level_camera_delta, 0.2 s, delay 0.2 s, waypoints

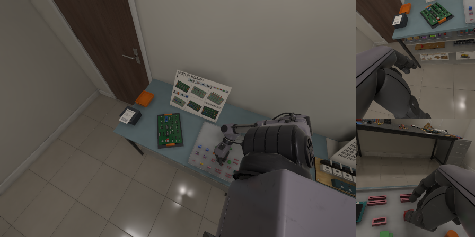R 294 893 182, 16 88 -44, -82 -14 -56, 6, tips 16 35 124, 22 68 127, 5 42 119, -12 43 56, -28 40 51. L -290 566 -237, 18 97 -17, 14 -20 -97, 96, tips 15 12 123, 26 -105 124, 5 -106 125, -16 -106 122, -40 -102 103. Base. Head -64 60. Camera 936, 0 87 50, 100 0 0

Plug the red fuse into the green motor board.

R500499496514476513522t499491500i501501498m500525506r500497511l500498508 L500500500t500500500 B500500500
